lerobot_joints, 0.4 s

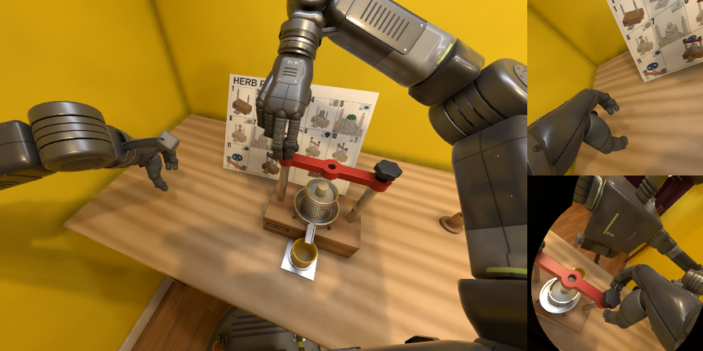R joints 107 25 -76 84 139 -108 -81, 376 -75 262, 0 0 -100, -91 41 0, 44, tips 15 17 124, 24 76 125, 7 77 126, -10 40 66, -21 39 60. L joints 103 60 -87 133 65 -84 73, 420 203 143, 0 0 -100, -100 0 0, 52, tips 15 -13 125, 24 -80 126, 7 -80 125, -10 -40 66, -22 -40 60. Torso joints 261. Base. Head -5 45. Camera 106 -5 487, 65 -6 -76, -8 -100 1
{"right_j1.pos": 106.7, "right_j2.pos": 25.4, "right_j3.pos": -76.4, "right_j4.pos": 84.1, "right_j5.pos": 139.2, "right_j6.pos": -108.2, "right_j7.pos": -81.0, "right_grip.pos": 46, "right_thumb_x.pos": 15.0, "right_thumb_y.pos": 17.4, "right_thumb_z.pos": 124.4, "right_index_x.pos": 24.1, "right_index_y.pos": 76.2, "right_index_z.pos": 125.3, "right_middle_x.pos": 6.6, "right_middle_y.pos": 76.7, "right_middle_z.pos": 125.7, "right_ring_x.pos": -9.7, "right_ring_y.pos": 40.0, "right_ring_z.pos": 65.8, "right_little_x.pos": -21.4, "right_little_y.pos": 38.7, "right_little_z.pos": 59.8, "left_j1.pos": 103.1, "left_j2.pos": 60.3, "left_j3.pos": -87.1, "left_j4.pos": 132.8, "left_j5.pos": 65.2, "left_j6.pos": -83.9, "left_j7.pos": 73.3, "left_grip.pos": 54, "left_thumb_x.pos": 14.6, "left_thumb_y.pos": -13.4, "left_thumb_z.pos": 124.7, "left_index_x.pos": 23.6, "left_index_y.pos": -79.8, "left_index_z.pos": 125.7, "left_middle_x.pos": 6.6, "left_middle_y.pos": -80.1, "left_middle_z.pos": 125.4, "left_ring_x.pos": -10.1, "left_ring_y.pos": -40.0, "left_ring_z.pos": 65.9, "left_little_x.pos": -21.8, "left_little_y.pos": -39.5, "left_little_z.pos": 59.6, "t1.pos": 261.4, "forward.pos": 0.0, "left.pos": 0.0, "turn_left.pos": 0.0, "pan.pos": -4.7, "tilt.pos": 45.4}

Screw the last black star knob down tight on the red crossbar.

{"right_j1.pos": 106.7, "right_j2.pos": 25.4, "right_j3.pos": -76.4, "right_j4.pos": 84.1, "right_j5.pos": 139.2, "right_j6.pos": -108.3, "right_j7.pos": -81.0, "right_grip.pos": 39, "right_thumb_x.pos": 15.0, "right_thumb_y.pos": 22.4, "right_thumb_z.pos": 124.4, "right_index_x.pos": 24.1, "right_index_y.pos": 72.2, "right_index_z.pos": 125.3, "right_middle_x.pos": 6.6, "right_middle_y.pos": 71.7, "right_middle_z.pos": 125.7, "right_ring_x.pos": -9.7, "right_ring_y.pos": 39.9, "right_ring_z.pos": 65.8, "right_little_x.pos": -21.2, "right_little_y.pos": 38.7, "right_little_z.pos": 59.9, "left_j1.pos": 103.1, "left_j2.pos": 60.3, "left_j3.pos": -87.1, "left_j4.pos": 132.7, "left_j5.pos": 65.2, "left_j6.pos": -83.9, "left_j7.pos": 73.2, "left_grip.pos": 54, "left_thumb_x.pos": 14.7, "left_thumb_y.pos": -13.5, "left_thumb_z.pos": 124.7, "left_index_x.pos": 23.6, "left_index_y.pos": -79.9, "left_index_z.pos": 125.7, "left_middle_x.pos": 6.6, "left_middle_y.pos": -80.1, "left_middle_z.pos": 125.3, "left_ring_x.pos": -10.2, "left_ring_y.pos": -39.9, "left_ring_z.pos": 65.9, "left_little_x.pos": -21.9, "left_little_y.pos": -39.7, "left_little_z.pos": 59.1, "t1.pos": 261.4, "forward.pos": 0.0, "left.pos": 0.0, "turn_left.pos": 0.0, "pan.pos": -4.8, "tilt.pos": 45.4}
